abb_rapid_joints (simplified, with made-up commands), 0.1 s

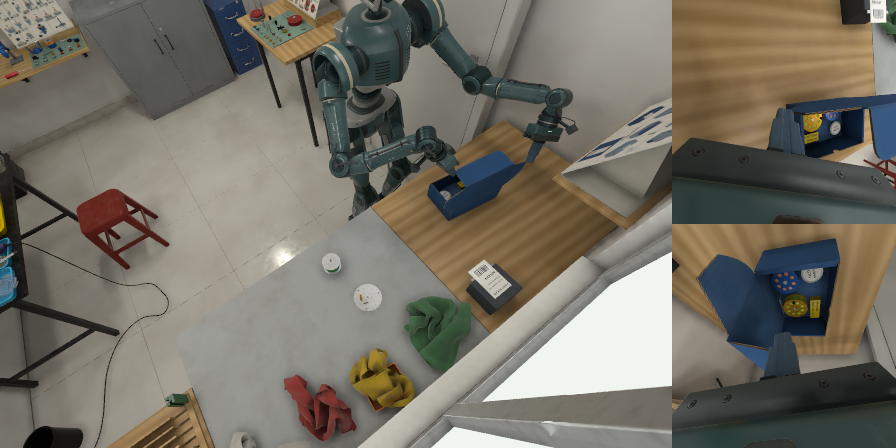R joints 43 28 -36 104 56 -87 146, 519 -98 219, 32 43 -84, -94 22 -25, 0. L joints 56 5 -2 51 33 -93 -24, 655 171 180, 22 -46 -86, -50 -81 31, 0. Torso joints 470. Base. Camera 877 -792 1116, -45 25 -86, 63 77 -11
T_ROB_R: MoveAbsJ [43.4,28.4,-35.8,104.1,56.3,-87.4,145.8], v10, fine, tool0;
T_ROB_R: g_MoveTo 0.0;
T_ROB_L: MoveAbsJ [56.3,5.3,-2.3,50.7,33.0,-93.3,-23.9], v10, fine, tool0;
T_ROB_L: g_MoveTo 0.0;
Set_torso [470.2];
Set_base [0.0,0.0,0.0];

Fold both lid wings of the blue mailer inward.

T_ROB_R: MoveAbsJ [43.5,33.1,-36.8,106.9,52.0,-87.7,142.0], v300, fine, tool0;
T_ROB_R: g_MoveTo 0.5;
T_ROB_L: MoveAbsJ [56.2,5.3,-2.3,50.8,33.0,-93.3,-23.9], v10, fine, tool0;
T_ROB_L: g_MoveTo 0.3;
Set_base [0.1,0.0,0.0];
